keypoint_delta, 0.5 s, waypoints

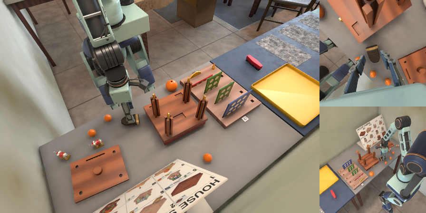R -140 580 390, 3 100 1, 16 0 -99, 56. Base. Camera 629, -3 81 58, 100 4 0

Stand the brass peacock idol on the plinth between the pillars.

R417527485637450523637450523
